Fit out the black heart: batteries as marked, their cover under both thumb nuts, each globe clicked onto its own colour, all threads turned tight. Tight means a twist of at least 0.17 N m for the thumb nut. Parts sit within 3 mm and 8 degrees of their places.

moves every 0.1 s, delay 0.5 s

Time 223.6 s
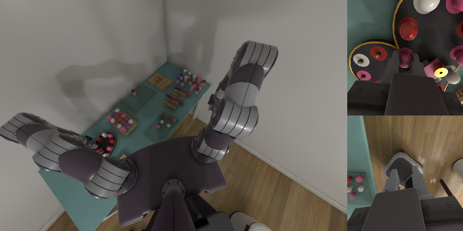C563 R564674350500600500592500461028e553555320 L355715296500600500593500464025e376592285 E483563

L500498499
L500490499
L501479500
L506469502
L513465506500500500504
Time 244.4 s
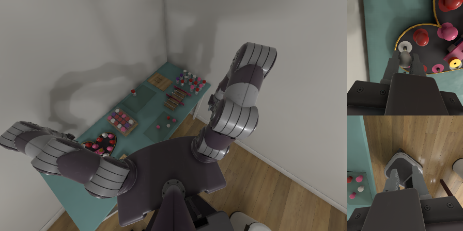C563 R564674350500600500592500461028e552556320 L330706296500600500580500440025e373597280 E483563

L501510499
L501509499
L501508499
L501508500
L501510499
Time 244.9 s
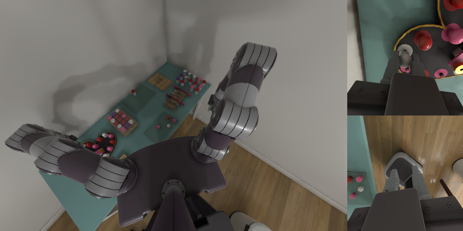C563 R564674350500600500592500461028e552556320 L330713296500600500580500440025e372602280 E483563

L501511499
L501509499
L501504499
L501499499
L501498499
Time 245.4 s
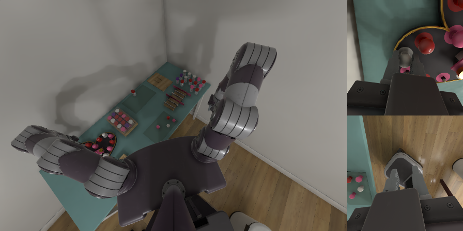C563 R564675350500600500592500461028e551556320 L328716296500600500580500440025e371606281 E483563

L501497499
hold
hold
L501497499500500500511
hold
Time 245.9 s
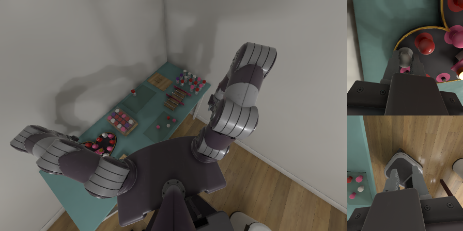C563 R564674350500600500592500461028e552556320 L330715296500600500580500440025e372606280 E483563

hold
hold
L501494500
L501484500
L504473501
L511465502500499500500
